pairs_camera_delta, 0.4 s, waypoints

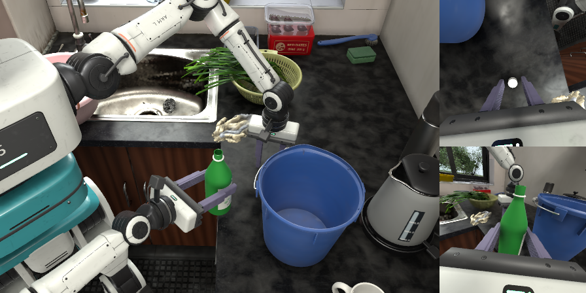R 2 83 947, 70 -31 64, 69 53 -50, 64. L 145 53 1145, 0 68 73, -96 -21 19, 48. Camera 889, 0 -68 -73

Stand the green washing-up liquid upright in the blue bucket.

R: position x=+0 y=-1 z=-1 rotation rx=+0.0 ry=+0.2 rz=-0.1 grip=-8 | L: position x=+0 y=-1 z=-1 grip=-8
